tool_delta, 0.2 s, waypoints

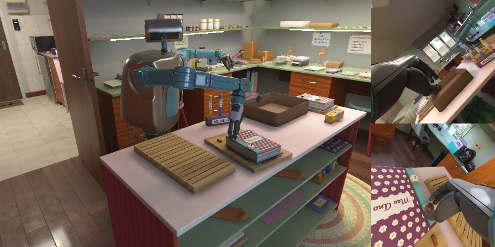R 211 491 1051, 0 100 0, -46 0 -89, 29, tips 15 24 124, 21 68 125, 4 69 125. L 313 347 1894, 25 74 -62, -28 67 69, 14, tips 15 -32 124, 21 -61 126, 4 -61 125. Base. Camera 1385, -1 38 93, 100 3 0

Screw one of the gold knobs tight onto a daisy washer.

R500500500500500476499t500500500m500500500 L500500500500500500499t500501500i500499500m500500500
